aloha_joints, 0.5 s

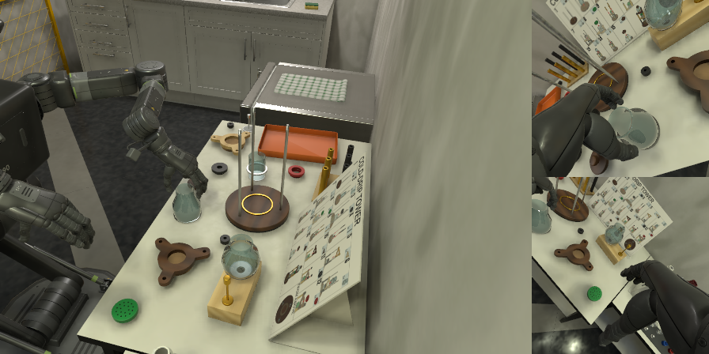R joints 124 75 -84 126 -87 82 -141, 398 -270 252, 0 0 -100, 97 26 0, 96, tips 15 -12 123, 21 106 124, 4 106 125, -13 107 122, -28 104 102. L joints 97 35 -89 111 55 -83 79, 517 86 94, 0 0 -100, -100 0 0, 74, tips 15 -2 125, 23 -91 126, 6 -91 125, -10 -40 67, -21 -39 59. Torso joints 224. Base. Camera 850 -718 803, -10 79 -61, 99 16 4
[1.696, 0.603, -1.559, 1.941, 0.961, -1.442, 1.376, 0.77, 0.015, -0.002, 0.125, 0.023, -0.091, 0.126, 0.006, -0.091, 0.125, -0.010, -0.040, 0.067, -0.021, -0.039, 0.059, 2.158, 1.308, -1.464, 2.205, -1.526, 1.440, -2.463, 1.00, 0.015, -0.012, 0.123, 0.021, 0.106, 0.124, 0.004, 0.106, 0.125, -0.013, 0.107, 0.122, -0.028, 0.104, 0.102, 0.224, 0.000, 0.000, 0.000]

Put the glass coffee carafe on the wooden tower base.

[1.696, 0.602, -1.559, 1.938, 0.961, -1.441, 1.376, 0.50, 0.018, -0.020, 0.125, 0.024, -0.080, 0.126, 0.003, -0.080, 0.124, -0.010, -0.040, 0.067, -0.021, -0.039, 0.059, 2.158, 1.308, -1.464, 2.204, -1.526, 1.440, -2.463, 1.00, 0.015, -0.012, 0.123, 0.021, 0.106, 0.124, 0.004, 0.106, 0.125, -0.013, 0.107, 0.122, -0.028, 0.104, 0.102, 0.224, 0.000, 0.000, 0.000]
